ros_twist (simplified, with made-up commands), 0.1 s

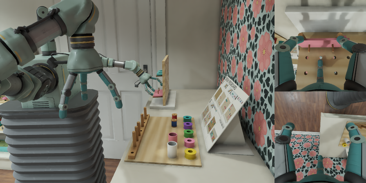R 304 -409 351, 0 0 -100, 57 82 0, 142, tips 0 -82 147, 71 41 147, -71 41 147. L 511 585 120, 66 -10 -75, -23 91 -33, 99, tips 0 58 147, 50 -29 147, -50 -29 147. Base. Camera 470 -952 530, -6 96 -26, 100 5 -5

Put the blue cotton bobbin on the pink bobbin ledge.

right_twist: {linear: {x: 0.000, y: 0.000, z: 0.000}, angular: {x: 0.00, y: 0.00, z: 0.00}}
right_gripper: {position: 0.142}
right_thumb: {thumb_x: 0.000, thumb_y: 0.000, thumb_z: 0.000}
right_index: {index_x: 0.000, index_y: 0.000, index_z: 0.000}
right_middle: {middle_x: 0.000, middle_y: 0.000, middle_z: 0.000}
left_twist: {linear: {x: 0.003, y: -0.005, z: -0.007}, angular: {x: 0.00, y: 0.00, z: 0.00}}
left_gripper: {position: 0.099}
left_thumb: {thumb_x: 0.000, thumb_y: 0.000, thumb_z: 0.000}
left_index: {index_x: 0.000, index_y: 0.000, index_z: 0.000}
left_middle: {middle_x: 0.000, middle_y: 0.000, middle_z: 0.000}
cmd_vel: {linear: {x: 0.000, y: 0.000}, angular: {z: 0.00}}
